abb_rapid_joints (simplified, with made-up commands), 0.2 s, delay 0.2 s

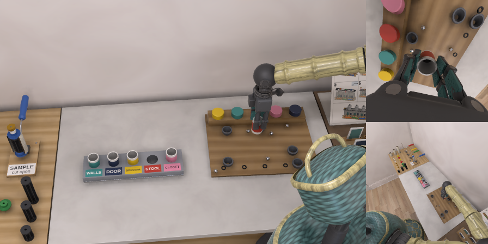R joints 142 54 34 117 -68 -69 -15, 639 -333 144, -1 0 -100, -86 51 1, 39. Torso joints 549. Base. Camera -208 633 1551, 54 -39 -75, -59 -81 0
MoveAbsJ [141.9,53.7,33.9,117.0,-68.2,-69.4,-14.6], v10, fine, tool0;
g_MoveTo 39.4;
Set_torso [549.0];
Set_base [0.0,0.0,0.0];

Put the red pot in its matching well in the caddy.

MoveAbsJ [135.6,43.0,39.7,113.3,-64.2,-65.0,-9.4], v300, fine, tool0;
g_MoveTo 35.0;
Set_base [0.1,0.0,0.0];
